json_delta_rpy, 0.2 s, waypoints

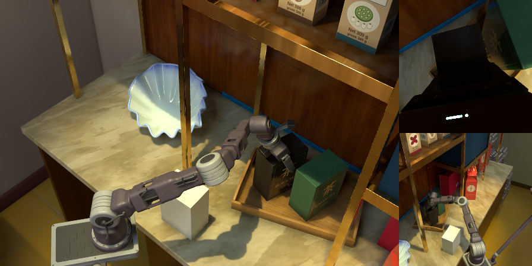R 709 174 1003, 42 15 -89, 34 -94 0, 90. Camera 220 -815 2263, 13 67 -73, 98 -20 0

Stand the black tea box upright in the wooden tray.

{"arm": {"position": {"x": 0.0, "y": -0.2, "z": -1.0}, "grip": 1.00}}
